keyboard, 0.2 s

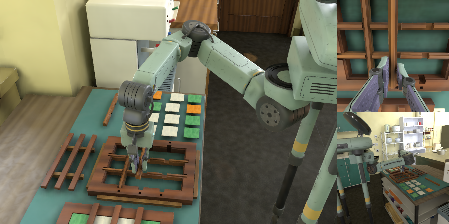R -81 718 700, 0 100 1, 99 0 -12, 13. Base. Camera 1557, 0 60 80, 100 0 0

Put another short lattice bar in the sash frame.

> d5 f7 s14 x13
